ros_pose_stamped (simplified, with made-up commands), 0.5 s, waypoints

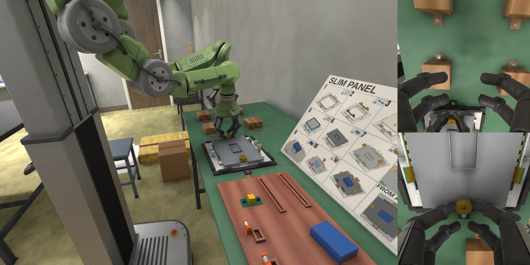R 448 104 33, 0 10 -99, -99 -13 -1, 22, tips 18 -19 147, 18 19 147, -18 13 145, -18 -13 145. L 460 267 98, 0 0 -100, 99 13 0, 45, tips 19 30 130, 18 -30 130, -18 -30 130, -18 30 130. Base. Camera 303 -667 411, 3 91 -42, 99 -7 -8
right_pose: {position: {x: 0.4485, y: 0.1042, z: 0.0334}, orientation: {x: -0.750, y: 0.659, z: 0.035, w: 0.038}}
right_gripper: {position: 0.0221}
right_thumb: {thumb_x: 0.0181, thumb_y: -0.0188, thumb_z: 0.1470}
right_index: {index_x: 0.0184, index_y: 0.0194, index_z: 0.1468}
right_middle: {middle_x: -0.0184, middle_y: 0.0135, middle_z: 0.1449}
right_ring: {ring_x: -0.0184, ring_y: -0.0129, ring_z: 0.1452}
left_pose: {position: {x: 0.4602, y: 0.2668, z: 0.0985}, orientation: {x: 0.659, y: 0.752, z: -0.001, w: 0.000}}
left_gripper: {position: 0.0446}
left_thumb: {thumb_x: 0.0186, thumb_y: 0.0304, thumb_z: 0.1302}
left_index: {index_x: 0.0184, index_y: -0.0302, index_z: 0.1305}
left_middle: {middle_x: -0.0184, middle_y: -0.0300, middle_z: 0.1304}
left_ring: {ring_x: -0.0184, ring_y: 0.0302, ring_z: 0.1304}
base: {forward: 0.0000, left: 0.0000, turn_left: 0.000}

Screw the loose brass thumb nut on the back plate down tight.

right_pose: {position: {x: 0.4648, y: 0.0959, z: 0.0328}, orientation: {x: -0.268, y: 0.962, z: 0.008, w: 0.049}}
right_gripper: {position: 0.0076}
right_thumb: {thumb_x: 0.0181, thumb_y: -0.0161, thumb_z: 0.1460}
right_index: {index_x: 0.0184, index_y: 0.0158, index_z: 0.1458}
right_middle: {middle_x: -0.0184, middle_y: 0.0167, middle_z: 0.1458}
right_ring: {ring_x: -0.0184, ring_y: -0.0147, ring_z: 0.1455}
left_pose: {position: {x: 0.4603, y: 0.2667, z: 0.0985}, orientation: {x: 0.659, y: 0.752, z: -0.001, w: 0.000}}
left_gripper: {position: 0.0447}
left_thumb: {thumb_x: 0.0186, thumb_y: 0.0311, thumb_z: 0.1302}
left_index: {index_x: 0.0184, index_y: -0.0296, index_z: 0.1303}
left_middle: {middle_x: -0.0184, middle_y: -0.0301, middle_z: 0.1303}
left_ring: {ring_x: -0.0184, ring_y: 0.0298, ring_z: 0.1303}
base: {forward: -0.0002, left: -0.0001, turn_left: 0.000}
